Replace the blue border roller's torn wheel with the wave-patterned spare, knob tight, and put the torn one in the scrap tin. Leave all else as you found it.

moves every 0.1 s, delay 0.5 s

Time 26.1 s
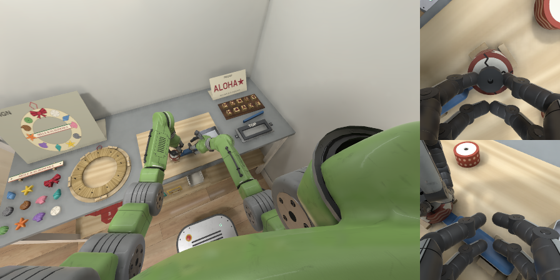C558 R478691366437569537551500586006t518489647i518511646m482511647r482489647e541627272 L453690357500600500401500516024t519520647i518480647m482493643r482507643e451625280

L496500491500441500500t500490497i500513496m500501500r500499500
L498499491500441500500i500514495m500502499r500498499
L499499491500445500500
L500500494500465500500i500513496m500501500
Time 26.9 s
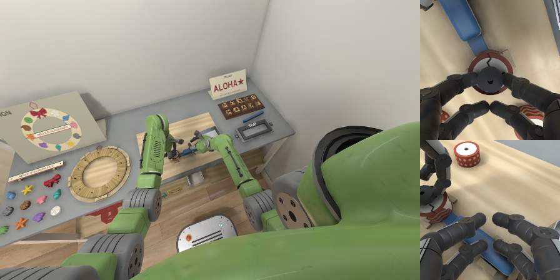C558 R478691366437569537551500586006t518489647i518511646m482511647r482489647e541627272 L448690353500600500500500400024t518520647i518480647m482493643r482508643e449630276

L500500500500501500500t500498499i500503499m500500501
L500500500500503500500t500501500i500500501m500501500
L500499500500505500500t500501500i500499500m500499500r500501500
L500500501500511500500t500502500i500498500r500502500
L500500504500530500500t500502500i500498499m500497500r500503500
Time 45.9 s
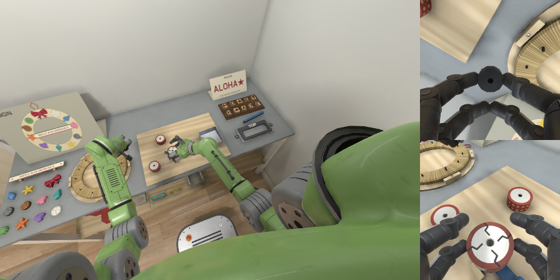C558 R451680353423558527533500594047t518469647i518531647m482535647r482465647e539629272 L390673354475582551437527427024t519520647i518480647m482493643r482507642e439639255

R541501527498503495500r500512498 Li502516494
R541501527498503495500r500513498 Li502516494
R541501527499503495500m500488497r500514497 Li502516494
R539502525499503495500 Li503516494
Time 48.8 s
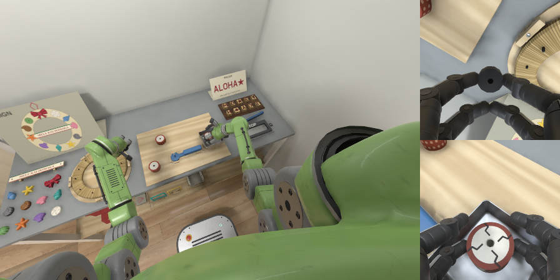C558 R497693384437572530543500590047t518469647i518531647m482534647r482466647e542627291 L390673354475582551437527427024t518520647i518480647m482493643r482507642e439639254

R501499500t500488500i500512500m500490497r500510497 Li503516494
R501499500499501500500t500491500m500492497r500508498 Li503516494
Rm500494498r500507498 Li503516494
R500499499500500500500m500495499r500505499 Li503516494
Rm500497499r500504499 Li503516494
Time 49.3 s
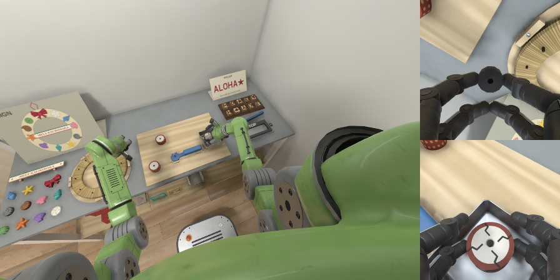C558 R497693384438572530543500590048t518468647i518532647m482534647r482466647e542627291 L390673354475582551437527427024t518520647i518480647m482493643r482507642e439639254

Rm500498500r500502500 Li503516494
Rm500500499r500501500 Li502516494
R500498499m500501500r500499500 Li502516494
R500497499m500503501r500498500 Li502516494
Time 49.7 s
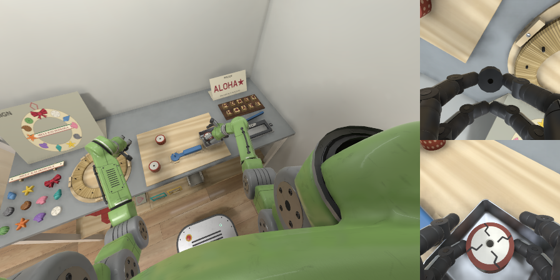C558 R498693385438572530544501590070t518457647i518543647m482535646r482465646e542627292 L390673354475582551437527427024t518520647i518480647m482493643r482507642e439639254

R500494499m500503501r500496500 Li502516494
R500490499m500505501r500494501 Li502516494
R500485499m500505501r500494501 Li502516494
R500481498m500504500 Li502516494
R499476498m500503500 Li502516494
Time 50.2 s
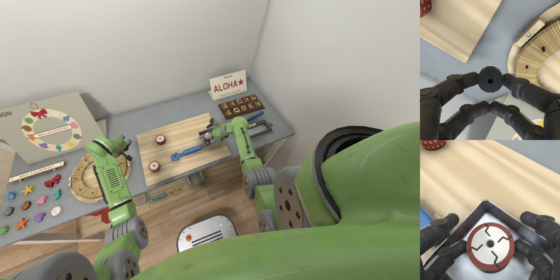C558 R498693385438572530544500590071t518457647i518543647m482536645r482464646e542627291 L390673354475582551437527427024t518520647i518480647m482493643r482507642e439639254

R496475496 Li502516494
R481480486501501501500 Li502516494
R466486475501501502500 Li502516494
R457493469501501503500 Li502516494
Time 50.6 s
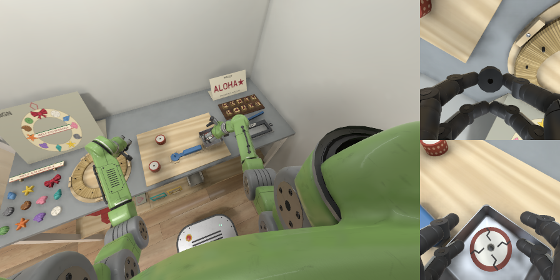C558 R497689384438572530544500590071t518457647i518543647m482542647r482458647e542626291 L390673354475582551437527427024t518520647i518480647m482493643r482507642e439639254

R455497468502502503500 Li502516494
R456501467502502503500 Li502516494
R457502468502501504500 Li502516494
R457502469501501504500 Li502516494
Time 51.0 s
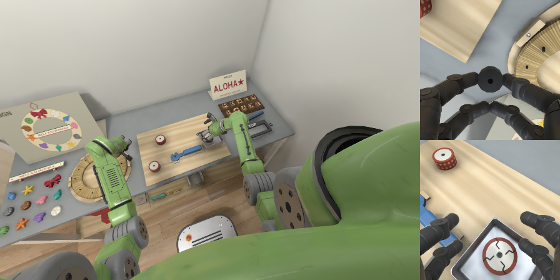C558 R492680381438572531545500589071t518457647i518543647m482543647r482457647e541624286 L390673354475582551437527427024t518520647i518480647m482493643r482507642e439639254

R457502468501502503500 Li502516494
R456501468502502503500 Li502516494
R456502468502501503500 Li502516494
R456502468502501503500 Li502516494
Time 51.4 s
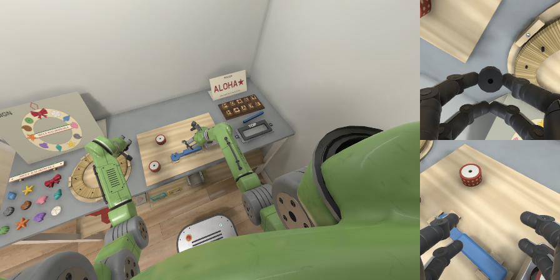C558 R473679368436569534547499588071t518457647i518543647m482543647r482457647e540625276 L390673354475582551437527427024t518520647i518480647m482493643r482507642e440639255

R457502468501501503500 Li502516494
R460502470501501503500 Li502516494
R463502473501501503500 Li502516494
R469501477501501503500 Li502516494
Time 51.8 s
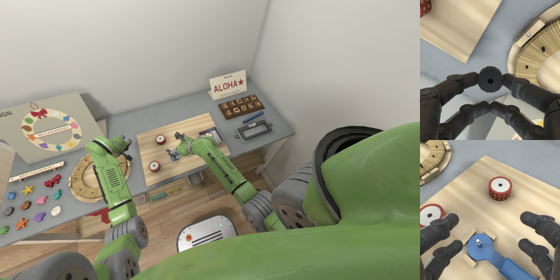C558 R454680355434565538550499587071t518457647i518543647m482543647r482457647e540626270 L390673354475582551437527427024t518520647i518480647m482493643r482507642e439639255

R477500482 Li502516494
R488500490 Li502516494
R497499496500500501500 Li502516494
Li502516494
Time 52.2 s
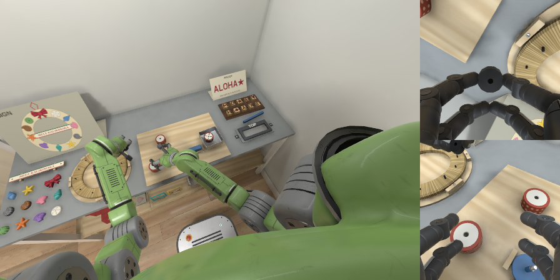C558 R436681342433562541551499586071t518457647i518543647m482543647r482457647e538626270 L390673354475582551438527427024t518520647i518480647m482493643r482507642e439639255

Li502516494
R501499500 Li502516494
Li502516494
R500502500r500499500 Li502516494
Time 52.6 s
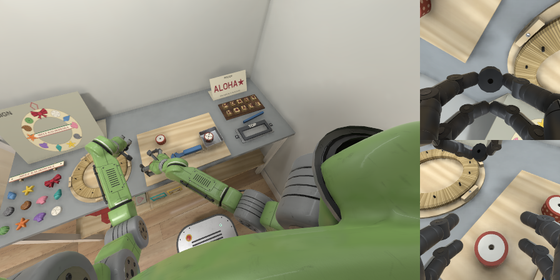C558 R427681337432560542552500585071t518457647i518543647m482543647r482457647e534626271 L390673354475582551438527427024t518520647i518480647m482493643r482507642e440639255

R499508501 Li502516494
R498514503 Li502516494
R497519504 Li502516494
R496521503 Li502516494
R498520501501500500500 Li502516494
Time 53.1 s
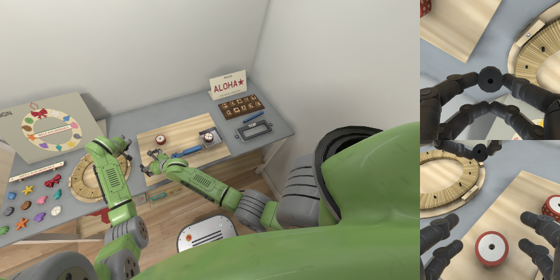C558 R427681337432560542552500585071t518457647i518543647m482543647r482457647e534626271 L390673354475582551437527427024t518520647i518480647m482493643r482507642e439639255

R499517500 Li502516494
R500514500 Li502516494
R501509499 Li502516494
R502504499 Li502516494
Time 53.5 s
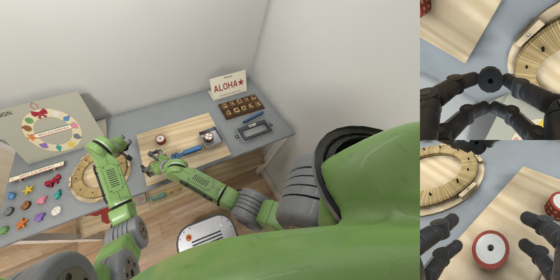C558 R426687338432560542552500585071t518457647i518543647m482543647r482457647e532628273 L390673354475582551437527427024t518520647i518480647m482493643r482507642e439639255

Li502516494
Li502516494
Li502516494
Rt500506500i500495500m500495500r500505500 Li502516494
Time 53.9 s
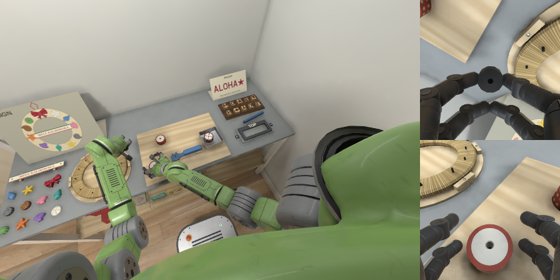C558 R425695339432560542552500585071t518457647i518543647m482543647r482457647e529629274 L390673354475582551437527427024t518520647i518480647m482493643r482507642e440639255

Rt500511500i500489500m500489500r500511500 Li502516494
Rt500502500i500496500m500496500r500504500 Li502516494
Rt500508499i500487498m500487498r500513498 Li502516494
Rt500504500i500497500m500497500r500503500 Li502516494
Ri500496500m500499500r500501500 Li501516494
Rt500503499i500495499m500492499r500508499 Li501516494
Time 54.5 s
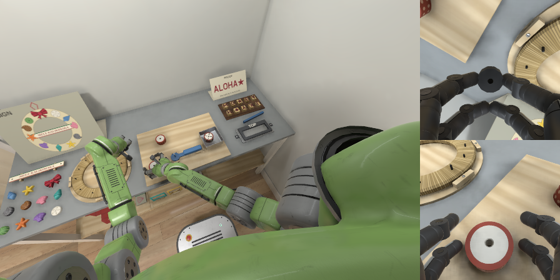C558 R425696339432560542552499585069t518458647i518543647m482543647r482457647e529630274 L390673354475582551437527427024t518520647i518480647m482493643r482507642e440639255

Rt500508498i500485496m500482496r500518496 Li501516494
R501496499t500513496i500479494m500475494r500525493 Li501516494
R501491499t500498501i500505501m500497500r500503500 Li501516494
R501483499r500503500 Li501516494
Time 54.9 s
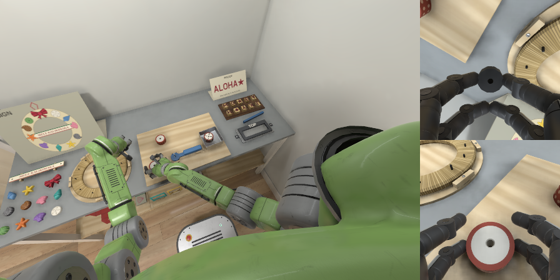C558 R425696339432560542552499585049t518467646i518532646m482535646r482465647e529630274 L390673354475582551437527427024t518520647i518480647m482493643r482507642e440639255

R501477499m500496500 Li501516494
R502469502r500505500 Li501516494
R506463506500498500500m500494500r500506500 Li501516494
R513468515500495500500 Li501516494
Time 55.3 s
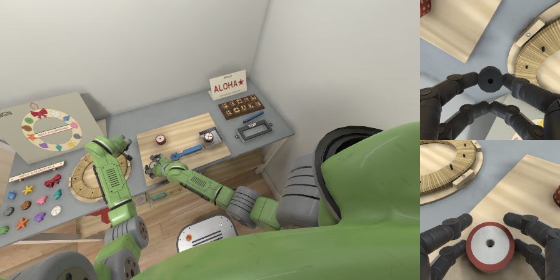C558 R425695338432560542552499585029t518475645i518520643m482534646r482466646e529630274 L390673354475582551437527427024t518520647i518480647m482493643r482507642e440639255

R523482525499492500500m500493499r500507499
R529494531499490500500
R528499532500489500500m500492498r500508498
R523502527501490501500r500509498
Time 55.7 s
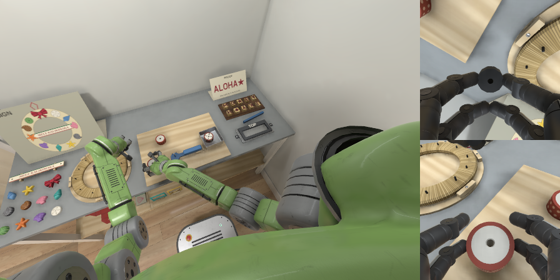C558 R426686339432560542552500585046t518469646i518531646m482535647r482465647e531627273 L390673354475582551437527427024t518520647i518480647m482493643r482507642e440639255

R518507519500493501500m500491498
R512507510500496500500r500509498
R505504503m500490498r500510498
Rm500489498
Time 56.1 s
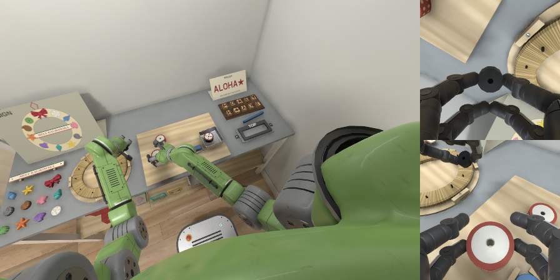C558 R434678348428561534543500590047t518469647i518531646m482534647r482465647e534626274 L390673354475582552437527427024t518520647i518480647m482493643r482507642e439639255

Rr500511498
Rm500488498
R504500498r500512498
R510500496m500487498
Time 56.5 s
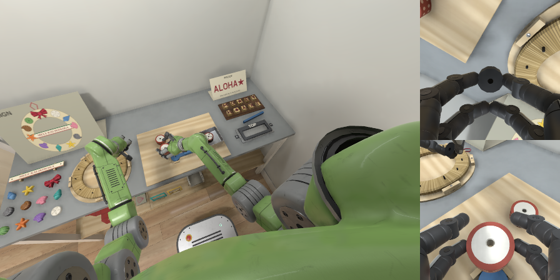C558 R441680356424560526532500595047t518469647i518531646m482534647r482466647e534628279 L390673354475582551437527427024t518520647i518480647m482493643r482507642e440639254

R516501494r500513498
R519501493m500486498
R518501493r500514497
R514500495m500485498
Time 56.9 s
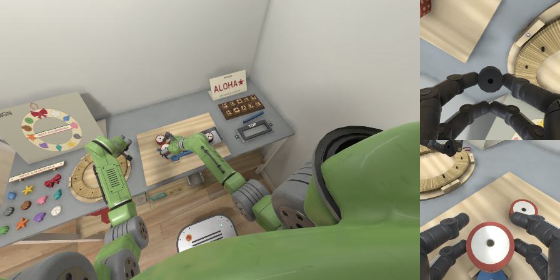C558 R442680357424560526532500595047t518469647i518531646m482534647r482466647e534628279 L390673354475582551437527427024t518520647i518480647m482493643r482507642e440639255

R508503496r500515497
R503506498
R501509499m500484497r500516497
R501510500
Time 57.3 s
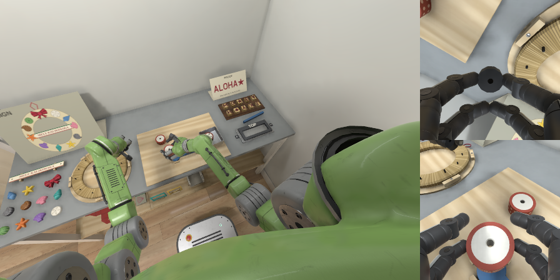C558 R447681355424560526532500595047t518469647i518531646m482534647r482466647e537628275 L390673354475582551437527427024t518520647i518480647m482493643r482507642e440639254

R501511499m500483497
R501513499m500483496r500517497
R501515499
R501516499m500482496r500518497
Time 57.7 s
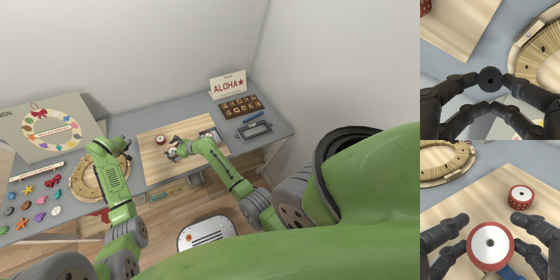C558 R451682353424560526532500595047t518469647i518531646m482534647r482466647e539629273 L390673354475582551437527427024t518520647i518480647m482493643r482507642e439639255

R500513500r500518496
R501510499m500482496r500519496
R501505499
R501502499m500481495r500520495
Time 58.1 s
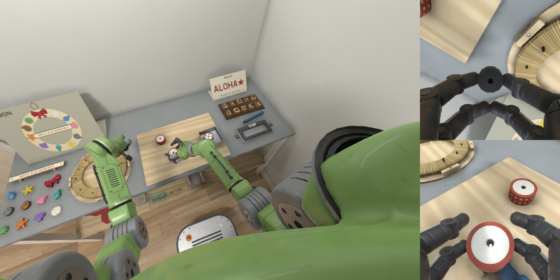C558 R451688353424560526532500595047t518469647i518531646m482534647r482466647e538630274 L390673354475582551437527427024t518520647i518480647m482493643r482507642e439639255

hold
Rm500481495r500521495
hold
Rt500493500i500506500m500487496r500515496
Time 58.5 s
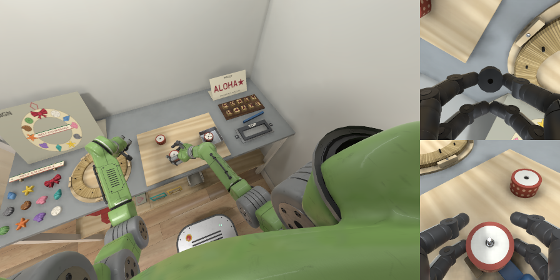C558 R451694353424560526532500595047t518469647i518531646m482533647r482466647e538632275 L390673354475582551437527427024t518520647i518480647m482493643r482507642e439639255

Rt500488500i500512501m500494498r500508498
R501501499499500500500t500484500i500516500m500500499r500502499
Rt500489500i500512500m500503500r500499499
Rm500505500r500497500
Rm500507500r500495500
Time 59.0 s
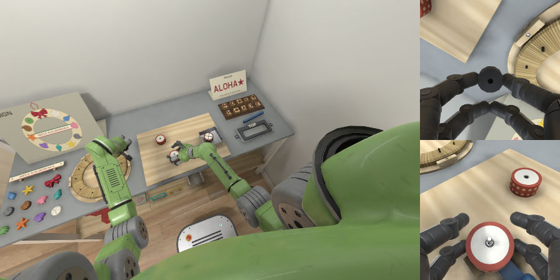C558 R451694354424560526533500595047t518469647i518531646m482533647r482466647e537632275 L390673354475582551437527427024t518520647i518480647m482493643r482507642e439639255

Rm500509501r500492501
R500497499m500509501r500490500
R501495499r500492500
R503492498
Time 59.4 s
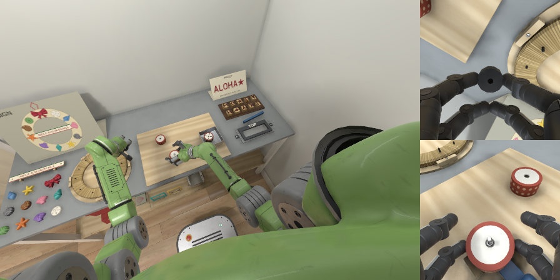C558 R451694354424560526533501595076t518454647i518546647m482535646r482465646e537632275 L390673354475582551437527427024t518520647i518480647m482493643r482507642e439639255

R506489497m500502500
R511485496
R519481497500501500500r500499500
R526480501500503499500
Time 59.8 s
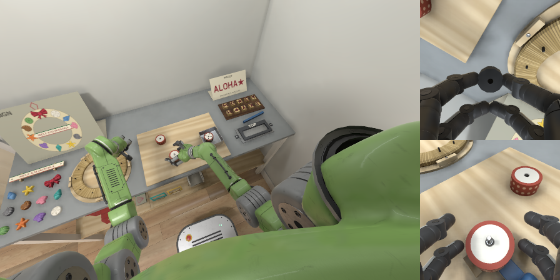C558 R451694353424560525533501595080t518452647i518548646m482544647r482457647e537632275 L390673354475582551437527427024t518520647i518480647m482493643r482507642e439639255

R531484507499505497500
R533491515498507495500
R532497520498508495500
R529501522498508495500
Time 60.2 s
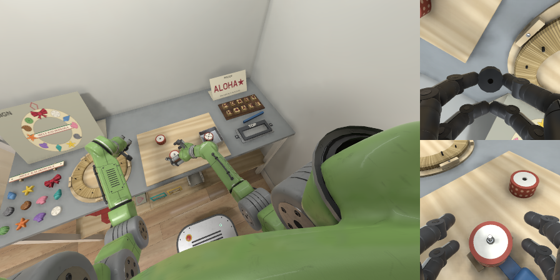C558 R454690352424560526533501595080t518452647i518548646m482548647r482453646e539631273 L390673354475582551437527427024t518520647i518480647m482493643r482507642e440639255

R525501519498507495500
R521501515499506496500
R514500509500505498500
hold
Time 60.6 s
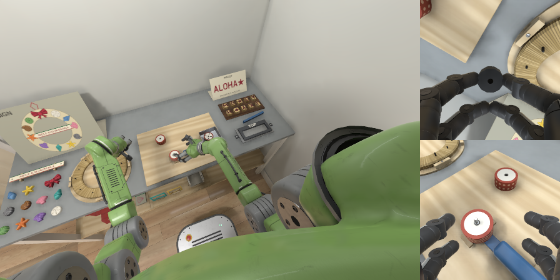C558 R466683356429563530539501592080t518452647i518548646m482548647r482452646e542628269 L390673354475582552437527427024t518520647i518480647m482493643r482507642e439639255

hold
hold
hold
hold
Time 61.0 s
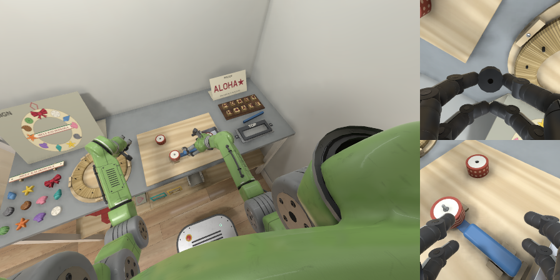C558 R477684364436569535548501588080t518452647i518548646m482548647r482452646e542627270 L390673354475582551437527427024t518520647i518480647m482493643r482507642e439639255

R500500500t500503500i500497500m500498500r500503500 L508501499499498497500
R501502499t500508500i500491500m500492500r500509500 L516501499498495495500
R501503499t500511500i500488500m500489500r500512500 L524502499496491492500
R501504499500500499500t500510500i500488500m500488500r500512500 L529503500495489491500
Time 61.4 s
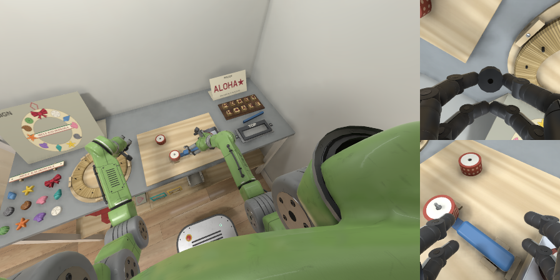C558 R478684365437569536550500586080t518452647i518548646m482548647r482452646e542627270 L390673354475582551437527427024t518520647i518480647m482493643r482507642e439639255

R500504500t500511500i500488500m500488500r500512500 L531503500494489490500
R500504499t500512500i500488500m500488500r500512500 L530503500494489490500
R500504499t500512500i500488500m500488500r500512500 L530503499494489491500
R500504499t500512500i500488500m500487500r500512500 L531503499494488491500
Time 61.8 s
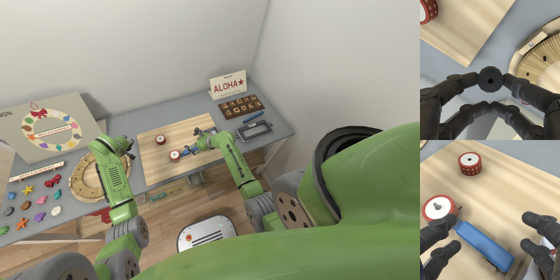C558 R479685365437569536550500586070t518457647i518543646m482544647r482457646e542627270 L394674354477584549443528423024t518520647i518480647m482493643r482507642e440639255

R500503499t500512500i500488500m500487500r500512500 L531503499493488491500
R500503500t500512500i500488500m500487500r500512500 L531503499493488492500
R501504500t500503499i500496499m500495498r500504499 L531504498493488492500
R501504499t500508497i500488496m500487495r500512496 L531504499493488492500
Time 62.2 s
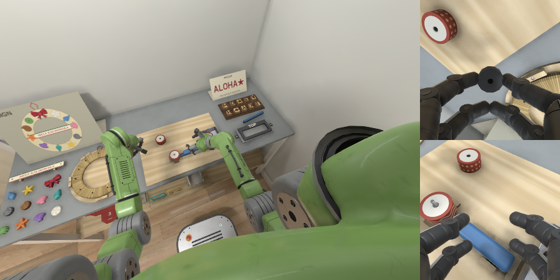C558 R478687365438570536550500586042t518471647i518529647m482530647r482471647e542627271 L407676354482591537461528412024t518520647i518480647m482493643r482507642e441637259

R501504498t500503500i500496500m500497500r500503500 L531503499493488493500
R500504499t500505499i500493498m500493498r500506498 L532504498493487494500
R500504499t500509497i500488495m500488495r500512495 L531504498492487494500
R500504499t500500501i500500501m500500501r500500501 L531506499492488494500
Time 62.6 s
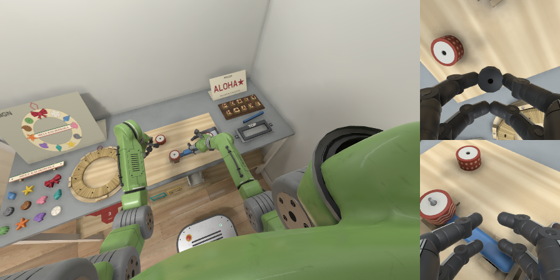C558 R478689365438569536550500586013t518486647i518515647m482515647r482485647e542628271 L420678353487596525480523405024t518520647i518480647m482493643r482507642e443636263

R500503499t500504498i500495498m500495498r500506498 L529507499493489495500
R500503499t500496502i500505503m500505503r500496503 L526509499494490495500
R500502499t500497501 L519510498495492496500
R500502499r500496502 L512511498497495498500
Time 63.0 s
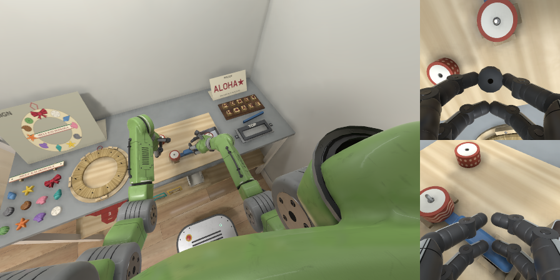C558 R478691365438570536550500586002t518491645i518508645m482508645r482491645e541628271 L434680352493599513501513401024t518520647i518480647m482493643r482507642e446634268

Rr500496502 L505506499
Rm500504501 L501502499
Rm500505502r500495502
Rr500494502
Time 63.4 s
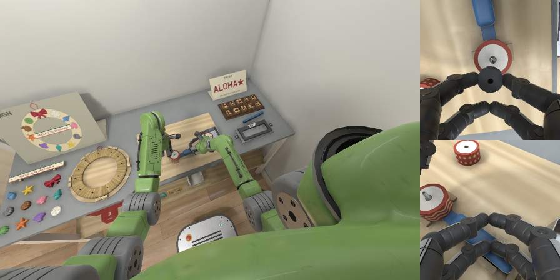C558 R478692365438569536550500586000t518491646i518507645m482507645r482493645e541629271 L446684352499600502517502402024t518520647i518480647m482493643r482507642e449632274

Rm500505502 L500500500
Rm500505502r500494502 L500502500
Rm500506502r500494502 L500505501500500499500
Rr500494502 L499505500
Rr500494502 L499505500
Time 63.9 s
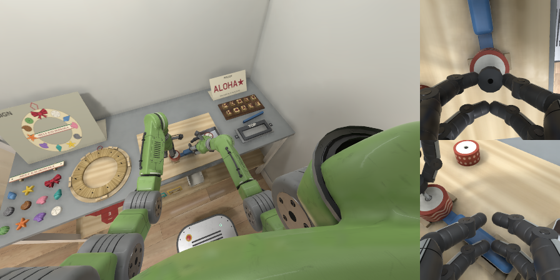C558 R478692366438569537550500586005t518489646i518510647m482509646r482492646e541629272 L448686352500600500520500402024t518520647i518480647m482493643r482507642e449631275

Rm500505502 L500506499
Rr500494502 L500506499
L500507498
Rr500495502 L500508498t501487496i499517494m500504498r500496498
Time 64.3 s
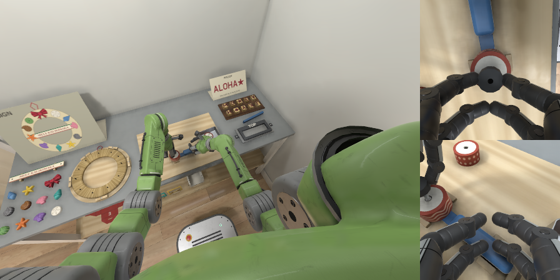C558 R478692366438569537550499586005t518489646i518510647m482510646r482490646e541629272 L448687352500600500520500402024t518520647i518480647m482493643r482507642e449631275

Rr500496502 L500508498t501486495i499519493m500506497r500494497
Lt501485495i499521493m500507497r500493497
Rr500497502
Li500520492
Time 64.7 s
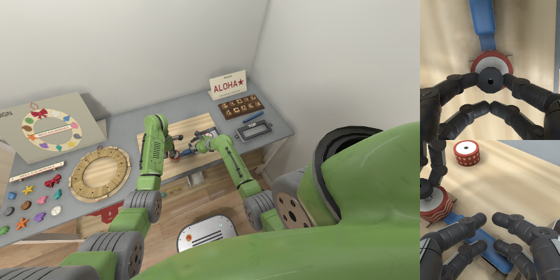C558 R478692366438569537550499586005t518489646i518510647m482511647r482488646e541629272 L448689353501600501520501402023t518520646i518481646m482493643r482507642e449632276

Rr500498502 Lt500486495i500519493m500505498r500495498
Rm500502501 Lt500487495i500517494m500503499r500497499
L500499500500502500500t500489496i500515495m500501500r500499500
Rm500501501r500498501 L500499501500505500500i500514495
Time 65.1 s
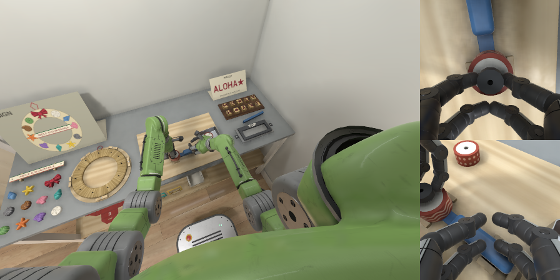C558 R478692366438569537550500586006t518489646i518510647m482512647r482487647e541629272 L448691352501600500520500402023t519520647i518480646m482494642r482506642e449632275

L500499502500512500500i500513496m500500499r500500499
Rm500500501r500499501 L500498503500521500500t499490497r500500499
Rm500499500 L501498505500533500500i500512496m500499500r500501500
Rr500499500 L502499506500546500500t500489496i500514495m500501500r500499500
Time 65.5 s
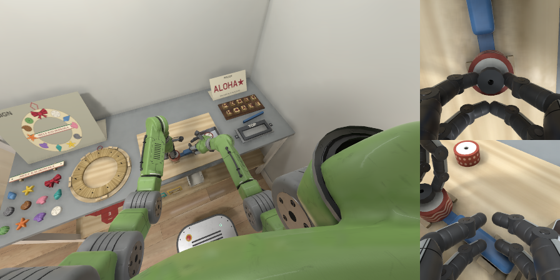C558 R478692366438569536550500586006t518489646i518510647m482513647r482488647e541629272 L448691352500600500520500402023t519520647i518481646m482494643r482506642e449632275

L503499507500554500500i500515495m500502500r500498500
Rr500499500 L505499507500557500500t500488495
Rm500499499r500501500 L507499506500558500500i500514495m500502499
L508499504500558500500t500489496i501513496
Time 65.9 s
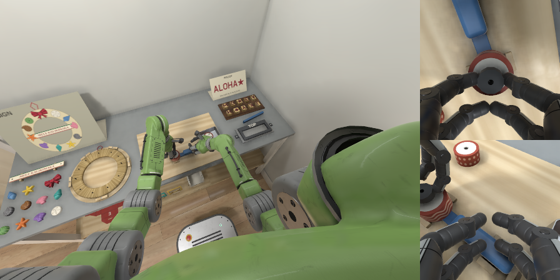C558 R478692366438569537550500586006t518489646i518510647m482513648r482488648e541629272 L448691354500600500496500400024t518521647i518480647m482493642r482507642e449631276

L508499502500557500500
Rr500501500 L509499501500557500500
Rr500501500 L509499499500558500500
L509499497500558500500
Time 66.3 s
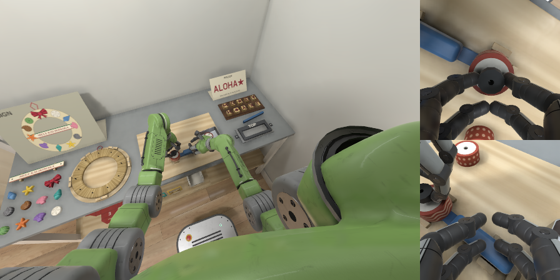C558 R478692366438569537550499586006t518489646i518510647m482512647r482487647e541629272 L449691357500600500427500432024t519521647i518481647m482493643r482507643e450629279

Rr500501500 L508499495500557500500
L507499493500557500500
L506499492500557500500i501513495
L504499491501558500500t499488496i501513495
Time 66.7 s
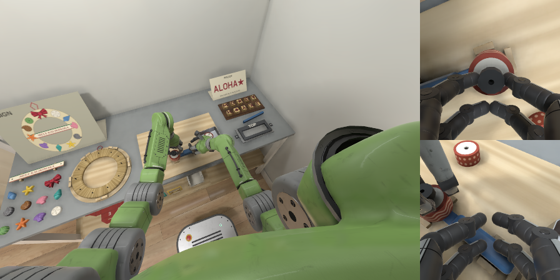C558 R478692366438569536550500586006t518489646i518510647m482511647r482488647e541629272 L453691358500600500400500510024t519521647i518481647m482493642r482507643e451627281

Rr500502500 L502499491501558500500i501513495
L500499491500557500500i501513496
Rm500499500 L499499491500557500500i502514496r500498499
L497499491500557500500i502514495
